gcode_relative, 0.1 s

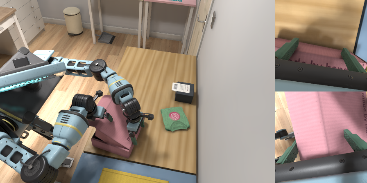R 481 4 935, 17 36 -92, 98 -12 14, 110. L 687 6 847, 23 -5 -97, -15 -99 1, 110. Base. Camera 769 -618 1813, -11 69 -71, 98 20 4

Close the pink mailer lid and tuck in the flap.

T1 G91 G1 X0.7 Y-0.3 Z-2.2 A-0.2 B-1.0 C0.0 S109.7
